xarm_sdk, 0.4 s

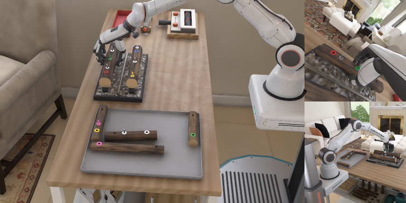R 829 -218 88, 7 -1 -100, 100 3 7, 55, tips 22 28 177, 30 105 178, 6 105 178, -18 104 173, -40 104 156. Base. Camera 516 1390 1072, 5 -80 -60, -100 -8 2
arm.set_servo_cartesian([828.9, -218.5, 87.8, 176.0, 0.7, 91.8])
arm.set_gripper_position(345)
arm.move_thumb(22.0, 28.4, 176.7)
arm.move_index(29.8, 105.1, 178.1)
arm.move_middle(5.7, 105.0, 177.8)
arm.move_ring(-17.6, 104.0, 173.1)
arm.move_little(-39.7, 104.5, 155.6)
base.move(0.0, 0.0, 0.0)

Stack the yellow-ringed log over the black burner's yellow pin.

arm.set_servo_cartesian([828.9, -217.9, 93.4, 176.0, 0.7, 91.8])
arm.set_gripper_position(383)
arm.move_thumb(21.3, 24.7, 176.8)
arm.move_index(29.8, 108.0, 178.1)
arm.move_middle(5.7, 108.0, 177.8)
arm.move_ring(-17.6, 108.5, 173.1)
arm.move_little(-39.7, 111.3, 155.6)
